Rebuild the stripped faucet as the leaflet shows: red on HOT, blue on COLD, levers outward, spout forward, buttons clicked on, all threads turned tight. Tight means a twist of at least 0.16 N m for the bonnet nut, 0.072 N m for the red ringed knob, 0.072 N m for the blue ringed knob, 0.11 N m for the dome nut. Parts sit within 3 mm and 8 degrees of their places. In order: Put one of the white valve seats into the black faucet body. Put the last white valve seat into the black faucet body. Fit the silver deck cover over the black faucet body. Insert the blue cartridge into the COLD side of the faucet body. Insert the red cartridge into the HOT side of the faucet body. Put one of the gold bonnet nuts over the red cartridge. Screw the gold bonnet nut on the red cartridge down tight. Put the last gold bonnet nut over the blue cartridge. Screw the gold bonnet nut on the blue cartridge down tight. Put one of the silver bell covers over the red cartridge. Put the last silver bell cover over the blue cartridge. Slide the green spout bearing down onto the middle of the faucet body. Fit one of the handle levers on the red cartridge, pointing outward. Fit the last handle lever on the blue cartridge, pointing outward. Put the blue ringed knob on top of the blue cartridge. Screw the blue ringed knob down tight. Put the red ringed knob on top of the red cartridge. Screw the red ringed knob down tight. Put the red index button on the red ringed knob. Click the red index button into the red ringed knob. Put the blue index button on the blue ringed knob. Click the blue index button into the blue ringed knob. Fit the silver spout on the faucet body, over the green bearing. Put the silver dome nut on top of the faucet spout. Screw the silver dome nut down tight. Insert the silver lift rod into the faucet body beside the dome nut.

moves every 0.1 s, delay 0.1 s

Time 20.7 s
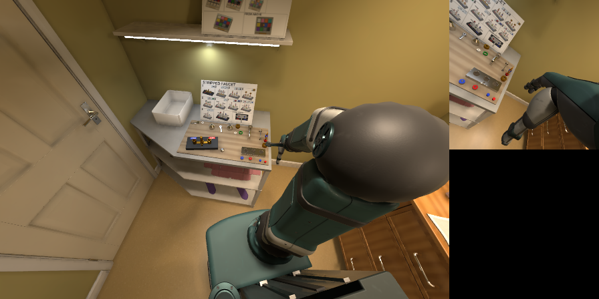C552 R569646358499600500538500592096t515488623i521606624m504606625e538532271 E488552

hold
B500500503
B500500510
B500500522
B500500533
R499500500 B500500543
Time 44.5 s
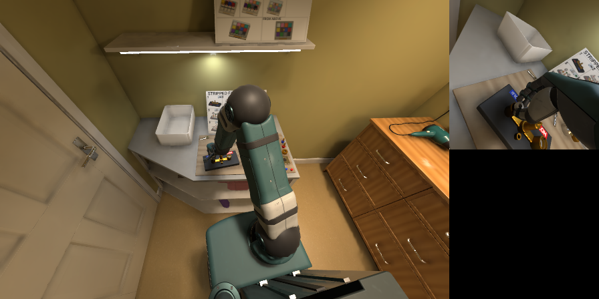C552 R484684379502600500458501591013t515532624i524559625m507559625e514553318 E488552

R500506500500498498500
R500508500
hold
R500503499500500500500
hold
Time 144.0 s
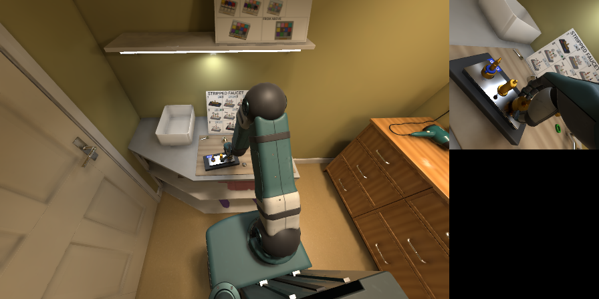C552 R509688384504600502474499596028t515527624i524570626m507570625e524554323 E488552

R506500499500539529500
R506501497504538531500
R506503496508535532500
R505504495513531534500
R505504495516526533500
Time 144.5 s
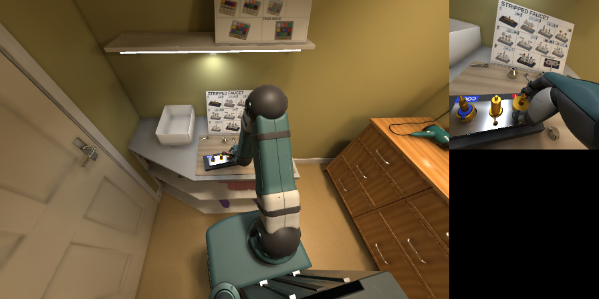C552 R509688384455587521540499591028t516526624i524569626m506569625e527557327 E488552

R504502496511516522500
R502501498505506509500t500515496i499489497m501495499
hold
Rt500511497i499492497m500497499
Ri499492498
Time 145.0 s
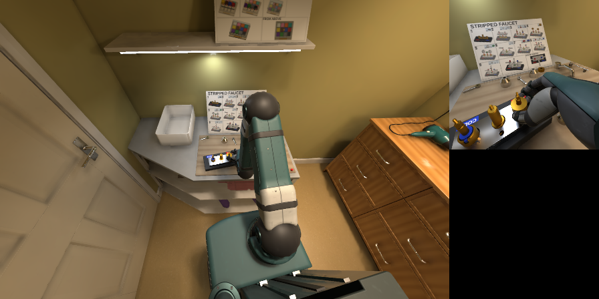C552 R510689383441569542558500582029t515525624i524569626m506569625e526566335 E488552

Rt500513497
R498499501496494491500t500507499i499496499m500498500
R496497504488483477500t500501500i500499500m501500500
R495496505484473467500t500498500i500502500m500502500
R495496504486466464500t500496500i500504500m500504500
R495497503492462465500t500494500i500505500m500506500
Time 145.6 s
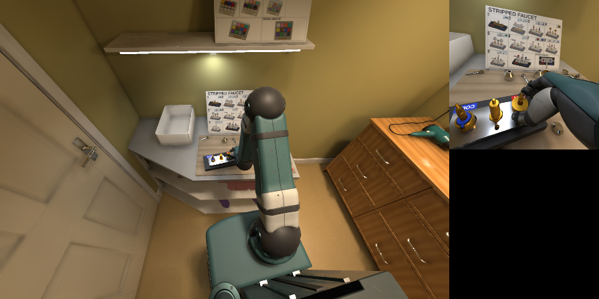C552 R509689384456588520539498592031t515524625i525571626m506570625e527558328 E488552

R494497502497459467500m500505500
R494498500502458469500t500498500i500501500m500501500
R494500499506458471500
R495501497511458472500
R496502496517459472500
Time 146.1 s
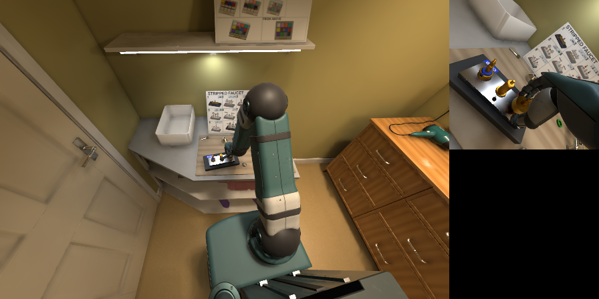C552 R509688384509599504466499594041t515519624i524575626m506575625e524554323 E488552

R497502495515469478500
R499501497508485489500
hold
hold
hold
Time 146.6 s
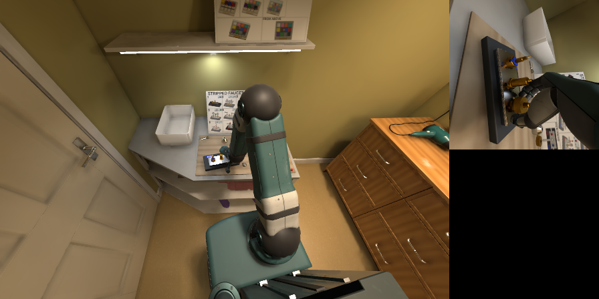C552 R509688383531590531429500571040t515519624i524575626m506574625e522555324 E488552

R499500501499501501500t500506500i499493499m500496500
R500499501499502502500
R500499500498503502500i500494500m500496501
R501500500498503502500t500505500i499500500m500501500
R501500500497504503500
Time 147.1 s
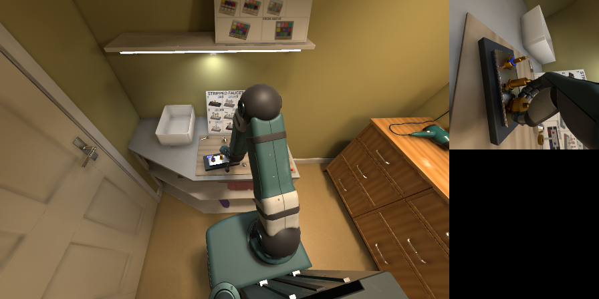C552 R508688384530591528432500573032t515525625i524571626m506572626e522555324 E488552

R501500501495508506500t500503499i499496499m500497499
R502499503491519513500t501507498i500492498m500492498
R504499504487531521500t501513496i500490498m500490497
R505499503488537525500t502514496i499490498
R506499502491539527500m500493498
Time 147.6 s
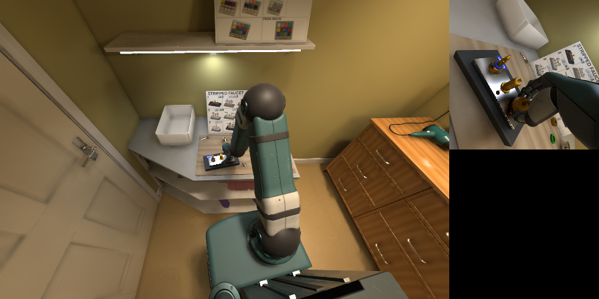C552 R509688384513599506460499592028t515527624i525569625m506570625e524554323 E488552

R506499500496540528500
R506500499500539529500
R506501497504537531500
R506502496508536532500
R505503495513532534500
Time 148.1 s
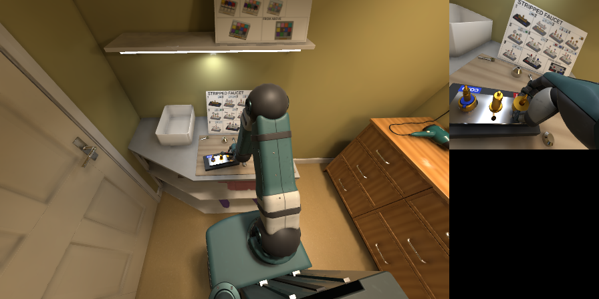C552 R509688384460590516535499594028t516526624i525569626m506569624e527557327 E488552

R505504495516526533500
R503503496512516522500
R501501498
hold
Rt501510498i499493498m500497500
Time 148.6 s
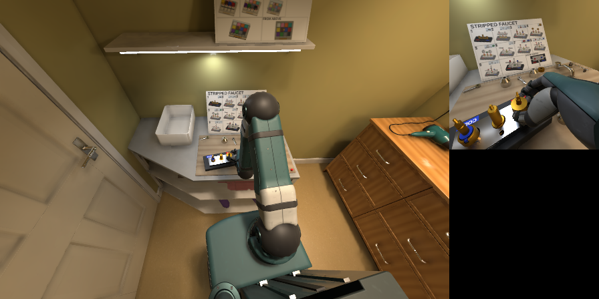C552 R510689383441569542558500582028t515526624i524570626m507569624e526567335 E488552

R499499500499498497500t501508499i499494499m500498500
R497498503492489484500t500503500i500498500m500499500
R496497505485478471500t500499500i500501500m500501500
R495496505485469464500t500497500i500503500m500503500
R495496504489464464500t500496500i500504500m500504500
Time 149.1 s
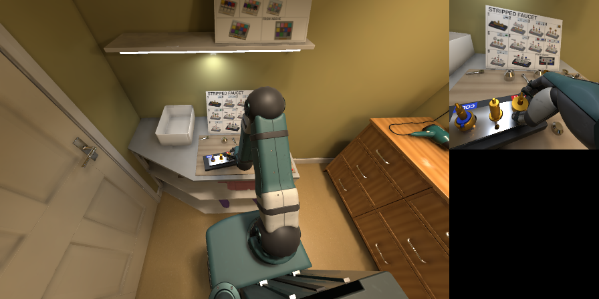C552 R509689384457588520539498592032t515524624i524571626m507570625e527560330 E488552

R495497503494461466500
R494498501499459468500i500503500m500501500
R494499499504458470500t500498500i500501500
R495500497509458471500m500501500
R496501496514459472500
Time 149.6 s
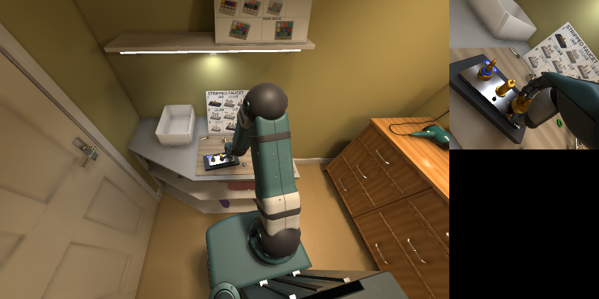C552 R509688384509599504466499594039t515520624i524575626m507573625e525554323 E488552

R496502495517463474500
R497502497512477483500i499499499
R499501499505491494500
hold
hold
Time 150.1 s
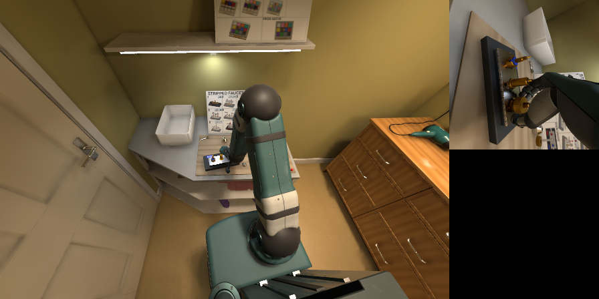C552 R509688383531590532429500571040t515520624i524574625m507574625e522555324 E488552

R500500500499501501500t500505500i500496500m500495500
R500500500498502501500
R500499500498503502500t500505500i500496500
R501499500498503502500t500504500i500501500m500501500
R501500501497504503500t500504500
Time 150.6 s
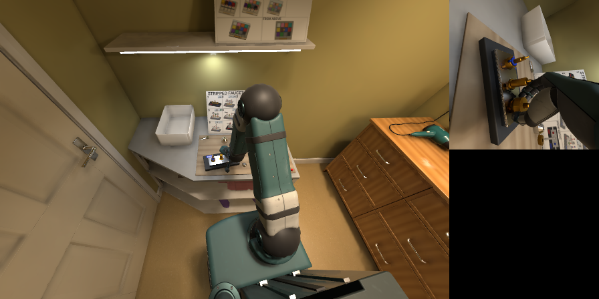C552 R509688383530591528432500573032t515525624i524571625m507572626e522555324 E488552

R501500501495508506500t500501500
R502499503491519514500t500504499i500497500m500495499
R504499504487531521500t501510497i500494499m499493498
R505499503488537525500t502515496i499492499m499491498
R505499502491539527500t502512497i499494499m500495499
